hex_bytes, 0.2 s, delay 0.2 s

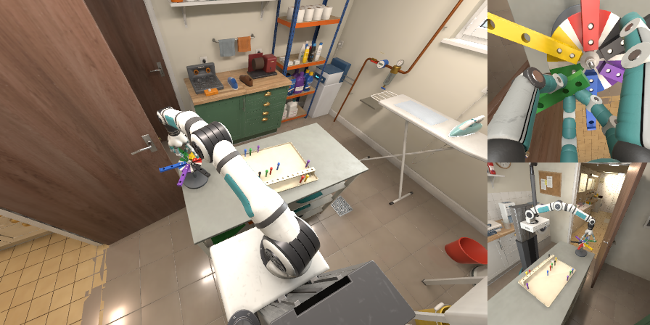R -351 703 641, 1 100 0, -61 0 -79, 17, tips 0 -16 145, 90 -29 145, 9 14 145, -9 14 146, -89 -29 145. Base. Camera 932, 0 78 63, 100 0 0

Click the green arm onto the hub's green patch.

8057FE7FD800800800FD6800800800800800800800800800800800800800800800800800800
